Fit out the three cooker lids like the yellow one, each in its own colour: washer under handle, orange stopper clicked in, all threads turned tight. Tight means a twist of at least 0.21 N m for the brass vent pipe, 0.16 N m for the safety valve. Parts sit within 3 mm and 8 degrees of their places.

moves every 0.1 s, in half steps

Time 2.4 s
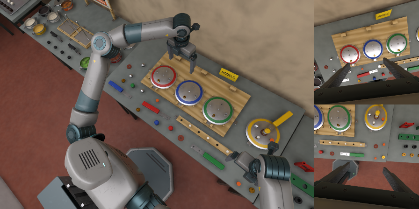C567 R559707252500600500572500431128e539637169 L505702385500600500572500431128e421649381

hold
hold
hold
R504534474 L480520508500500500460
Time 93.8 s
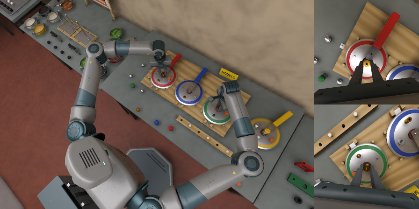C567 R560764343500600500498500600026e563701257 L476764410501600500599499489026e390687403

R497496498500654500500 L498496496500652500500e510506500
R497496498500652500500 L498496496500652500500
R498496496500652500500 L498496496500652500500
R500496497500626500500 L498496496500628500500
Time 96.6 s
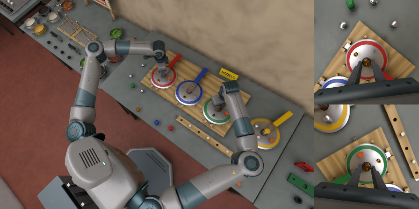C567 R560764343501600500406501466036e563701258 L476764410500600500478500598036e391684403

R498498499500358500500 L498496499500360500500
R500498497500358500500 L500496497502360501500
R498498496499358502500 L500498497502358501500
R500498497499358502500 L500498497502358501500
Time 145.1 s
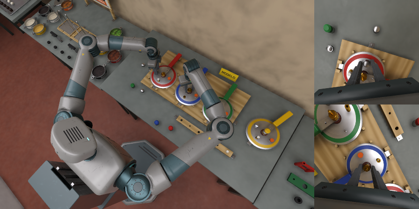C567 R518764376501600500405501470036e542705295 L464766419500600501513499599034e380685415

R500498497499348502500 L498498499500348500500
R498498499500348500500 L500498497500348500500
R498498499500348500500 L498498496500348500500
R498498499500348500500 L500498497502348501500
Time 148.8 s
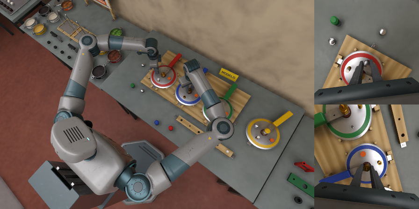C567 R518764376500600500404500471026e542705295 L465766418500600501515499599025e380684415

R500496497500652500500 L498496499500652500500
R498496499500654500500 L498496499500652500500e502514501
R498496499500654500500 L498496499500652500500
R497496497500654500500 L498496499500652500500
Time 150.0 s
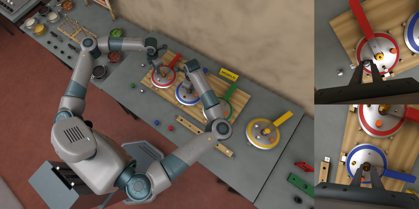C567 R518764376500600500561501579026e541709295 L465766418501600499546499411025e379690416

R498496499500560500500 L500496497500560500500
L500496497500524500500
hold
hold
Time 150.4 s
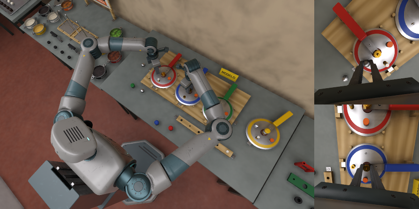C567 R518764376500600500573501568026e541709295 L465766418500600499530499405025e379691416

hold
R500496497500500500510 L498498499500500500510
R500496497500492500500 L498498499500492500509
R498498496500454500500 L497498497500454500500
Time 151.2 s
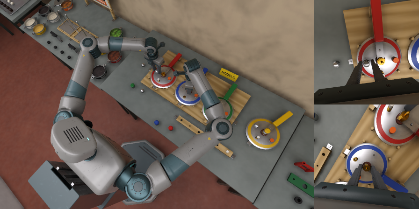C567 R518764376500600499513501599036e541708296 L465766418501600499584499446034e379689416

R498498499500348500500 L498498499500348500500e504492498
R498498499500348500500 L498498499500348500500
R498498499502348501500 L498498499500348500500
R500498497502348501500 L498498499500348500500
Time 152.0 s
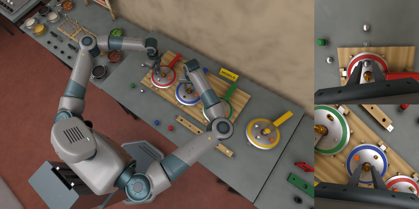C567 R518764376500600500400500501036e542705295 L464766419500600500543500590034e380686415

R498498499500348500500 L498498499500348500500
R500498497500348500500 L500498497502348501500e512486495
R500498497500348500500 L500498497502348501500
R500498497500348500500 L500496497502348501500
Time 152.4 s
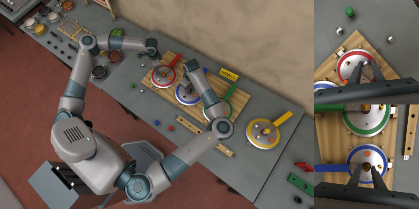C567 R518764376500600500433500426036e542704295 L464766419499600501461499592034e381683415

R500498497500348500500 L500498497500348500500
R498498499500348500500 L498498499501346498500
R498498499500346500500 L498498499501346498500e508488497
R498498499500346500500 L500496497500348500500
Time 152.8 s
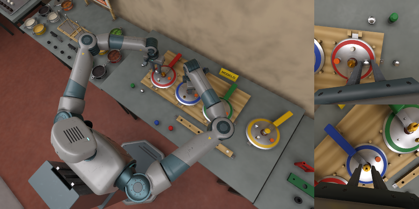C567 R518764376500600500511500401036e542704295 L464766419499600500405499532034e381682414

R500498497500346500500 L498496496500348500500
R500498497500348500500 L498498496500348500500e512484495
R500498497500348500500 L500498497500348500500
R498496499500348500500 L500498497500348500500
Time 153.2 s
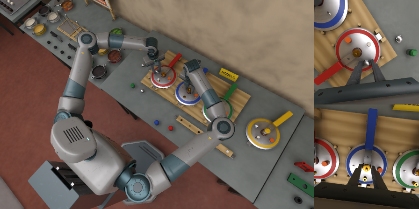C567 R518764376500600500582500442036e542703295 L465766418500600499413499451034e382678414

R500498497500356500500 L498498499500354500500
R498498499500394500500 L498498499500394500500
R498498499500440500500 L498498499500440500500
L498498499
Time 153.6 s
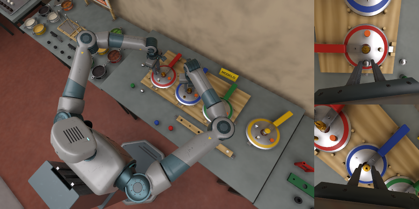C567 R518764376500600500600500495036e542702295 L464766418500600499453499412034e382676413

hold
hold
hold
R498498496500500500464 L500498497500500500466
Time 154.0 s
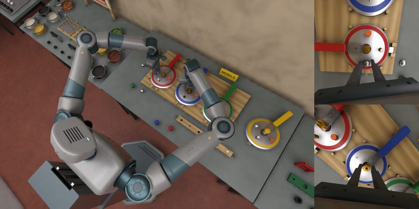C567 R518764376500600500600500496036e542702295 L464766418500600499454499411033e382676413

hold
hold
hold
R500498497500526500500 L500498497500526500500
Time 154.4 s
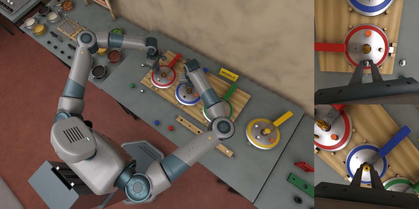C567 R517764376500600500600500496026e542702295 L464766418500600499454499411025e382676413

R500498497500570500500 L500498497500570500500e507510501
R500498497500612500500 L500498497500612500500
R500498497500638500500 L498498499500638500500
R500498497500648500500 L497498497500648500500
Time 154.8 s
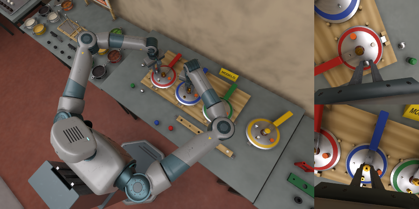C567 R517764376500600500581500441026e542703295 L465766419499600499412499452025e382678414

R500498497500652500500 L497498497500652500500
R500498497500652500500 L497498497500652500500e503518503
R500498497500654500500 L498498499500652500500
R500498497500654500500 L500498497500652500500
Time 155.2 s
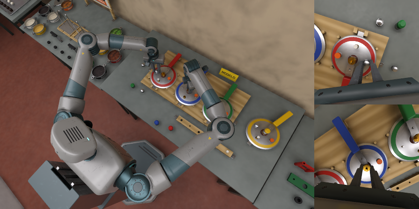C567 R518764376500600500510500400026e542703295 L464766419499600500406499533025e382680414

R500498497500654500500 L500498497500652500500
R498498499500652500500 L498498499500654500500
R498498499500652500500 L498496499500654500500
R498498499500652500500 L498496499500654500500e499512502
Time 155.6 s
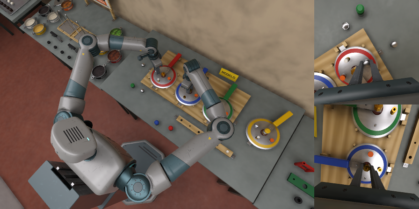C567 R518764376500600500432500427026e542704295 L465766418499600501463499593025e381683415

R498498499500652500500 L498496499500652500500
R498498499500654500500 L498496499500652500500
R500498497500654500500 L498496499500652500500
R498498496500654500500 L498496499500652500500
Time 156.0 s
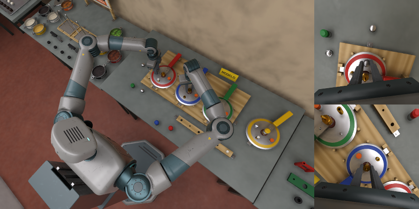C567 R518764376500600500400500503026e542706295 L465766418500600501545499589025e380685415

R498498496500652500500 L500496500500652500500e502512501
R497498497500652500500 L500496497500652500500
R498498499500652500500 L500496497500652500500
R498496499500652500500 L501496498500652500500
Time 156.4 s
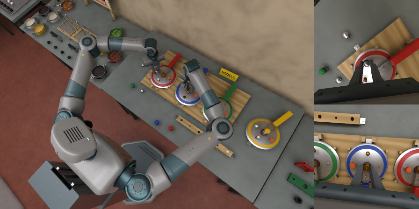C567 R518764376500600500436500577026e542707295 L464766418501600501596499526025e379687416

R498496499500652500500 L501496498500654500500
R498496499500652500500 L500496497500654500500e507514501
R498496499500654500500 L498496499500654500500
R498496499500654500500 L497496497500652500500
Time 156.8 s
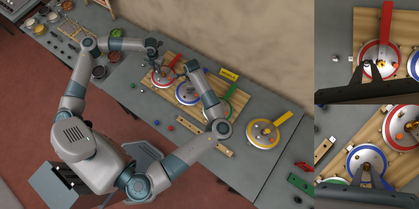C567 R518764376500600500515500599026e541708295 L465766418501600500583499445025e379689416

R498496499500654500500 L497496497500652500500
R498496499500628500500 L500496497500628500500
R497496497500582500500 L500496497500582500500
L500496497500540500500
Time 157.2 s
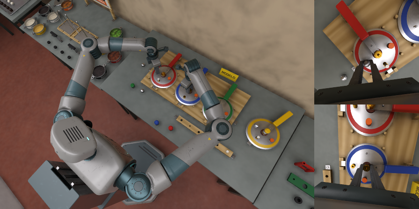C567 R518764376500600500571500570026e541710295 L465767419500600499533499406025e379691416

R498496496
hold
hold
R500498497500500500510 L498496496500500500510
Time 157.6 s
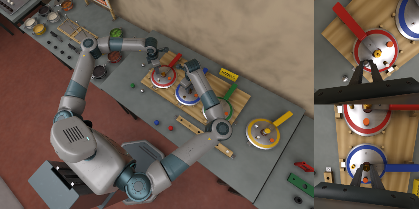C567 R517764376500600500573500568026e541710295 L465767419500600499530499405025e379691416

R500498497500494500500 L498498496500494500509e507496498
R500498497500458500500 L500498497500456500500e507496498
R500500497500414500500 L498500499500414500500
R498500499500380500500 L500500500500380500500
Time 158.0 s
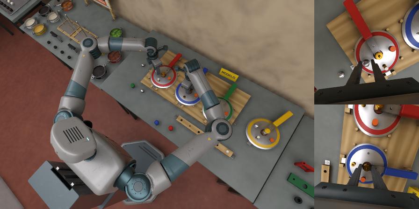C567 R518764376500600500553501585036e541709295 L465767418501600499555499416034e379690416

R498498499500366500500 L498498499500366500500e504492498
R498498499500360500500 L500498497500360500500
R500496497500360500500 L500496497500360500500
R500498497500358500500 L500498497500358500500
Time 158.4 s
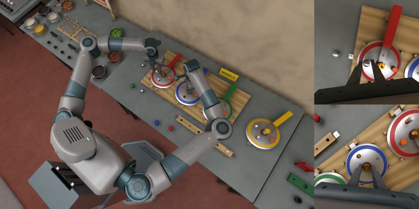C567 R517764376500600499479501598036e541708296 L465766418501600500597499478034e379689416

R500498497500358500500 L498498499500358500500e507494498
R500498497502358501500 L498498499500358500500
R500498497502358501500 L498498499500358500500
R500498497502360501500 L498498499501358498500e507492498
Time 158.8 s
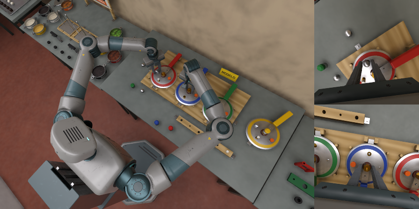C567 R518764376500600500416500554036e542707295 L465767418500600500585499553034e380687416

R498498499500358500500 L498498499501358498500
R498498499500358500500 L498498499501360498500
R498498499500358500500 L498498499500360500500e511490496
R498498499500358500500 L498498499500358500500
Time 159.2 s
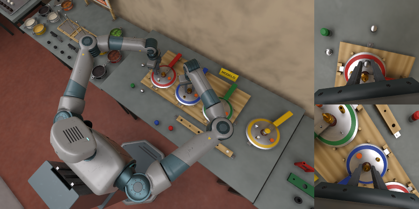C567 R517764376500600500402500479036e542705295 L464767419500600501523499597034e380686415

R500498497500358500500 L500498497500358500500
R500498497500358500500 L500496497500358500500
R500498497500360500500 L500496497500358500500e510486495
R498498499500360500500 L498496499500358500500
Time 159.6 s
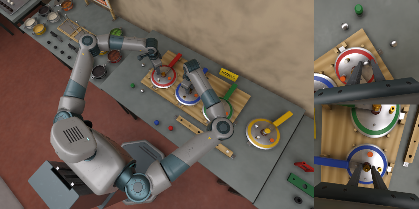C567 R518764376500600500446500416036e542704295 L464767419499600500447499585034e381684415

R498498499500360500500 L498498496500358500500
R498496499500358500500 L498498496500360500500
R500498497500358500500 L500498497500360500500
R500498497500358500500 L500498497502358501500
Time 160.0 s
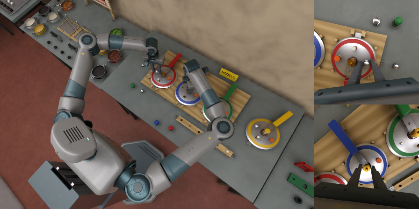C567 R518764376500600500521500402036e542704295 L464767418499600500403499523034e381681414

R500498497500366500500 L498498499502366501500e512486495
R500498497500402500500 L498498499502402501500
R500498497500444500500 L498496499500444500500
hold
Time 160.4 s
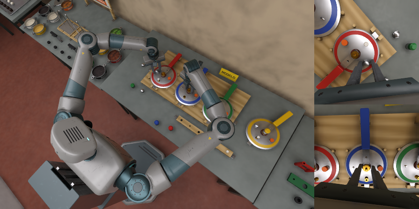C567 R518764376500600500566500424036e542703295 L464767418499600500404499473034e382679414

R498498499
hold
hold
R498496499500500500464 L498498499500500500466
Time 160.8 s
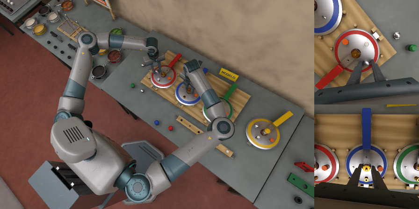C567 R518764376500600500568500426036e542703295 L464766418499600499405499470034e382679414

hold
hold
hold
R500498497500524500500 L500498497501524498500
R500498497500566500500 L500498497501566498500
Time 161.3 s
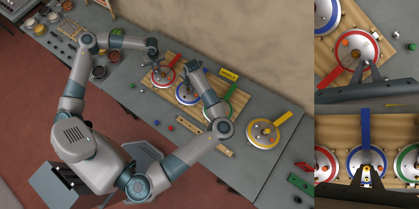C567 R518764376500600500566500425026e542703295 L464766418499600499404499472025e382679414

R500498497500606500500 L500498497500606500500
R500498497500628500500 L498498499500630500500
R498496499500638500500 L498498499500638500500e503518503
R498496499500640500500 L498498499500640500500
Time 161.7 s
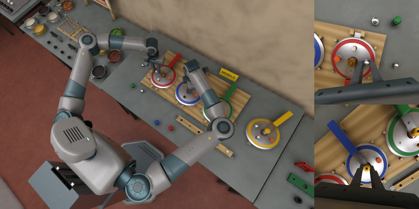C567 R518764376500600500500500400026e542704295 L464766418499600500410499543025e382682414

R498496499500642500500 L498498499500642500500
R498496499500642500500 L500498497500642500500
R498496499500642500500 L501498498500642500500e499514502
R500496497500640500500 L501498498498642499500
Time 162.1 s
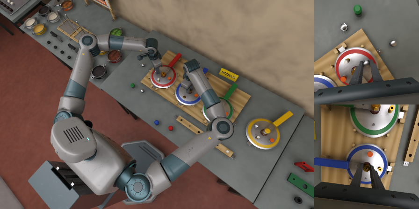C567 R518764376500600500429500429026e542705295 L464767419499600501466499594025e381684415

R500496497500640500500 L500498497498642499500
R500496497500642500500 L500498497500642500500
R497496497500642500500 L500498497500642500500e499512502
R497496497500642500500 L500498497500642500500
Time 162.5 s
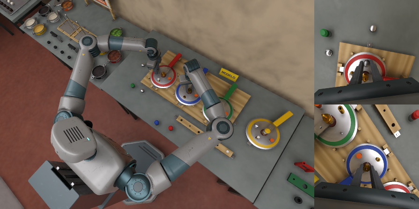C567 R518764376500600500400500500026e542706295 L465767419500600501543499590025e380686415

R497496497500642500500 L500498497500642500500
R498496499500642500500 L500498497500642500500
R498496499500642500500 L500498497499642502500
R500496497500642500500e499498502 L500498497499642502500
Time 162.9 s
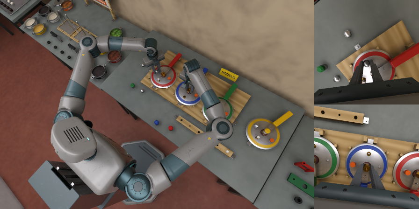C567 R518764376500600500429500571026e541707295 L465767419501600501594499533025e379688416

R500496497500642500500 L498498496499642502500
R500496497500642500500 L498498496500642500500e507512501
R500496497500642500500 L498498496500642500500
R500496497500642500500 L498498496500642500500
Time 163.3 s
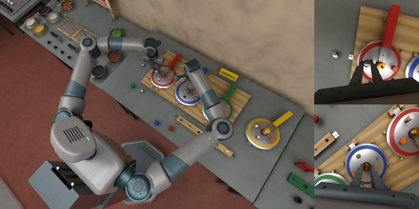C567 R518764376500600500500500600026e542707295 L465767419501600500590499457025e379689416

R497496497500640500500 L498498496500644500500
R497496497500640500500 L498498496500644500500e511510499
R497496497500618500500 L498498496500620500500
R498496499500576500500 L498496496500576500500
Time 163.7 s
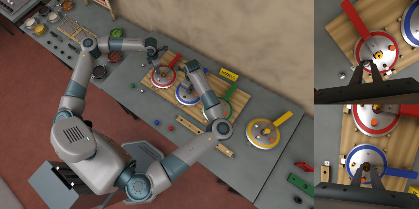C567 R518765376500600500566500575026e542708295 L465767418501600499538499407025e379691416

R500496497500538500500
hold
L498496499500504500500
hold
